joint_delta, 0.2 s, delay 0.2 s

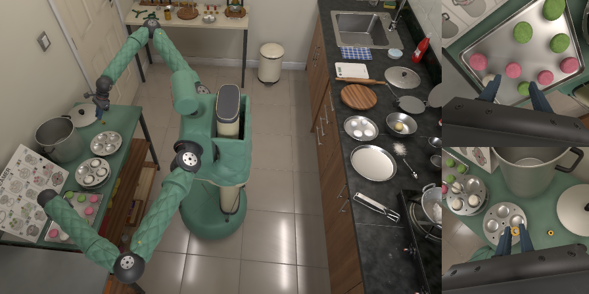R joints 124 49 -110 127 -84 55 32, 650 -81 970, 34 37 -87, 73 -68 0, 17. L joints 117 78 -111 114 97 -89 -10, 651 505 867, 4 -4 -100, -71 -71 0, 58. Torso joints 453. Base. Camera -198 1069 2274, 7 -60 -80, -100 -9 -2

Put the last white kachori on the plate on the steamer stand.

R472476530487553484380483 L485509488431476484425500
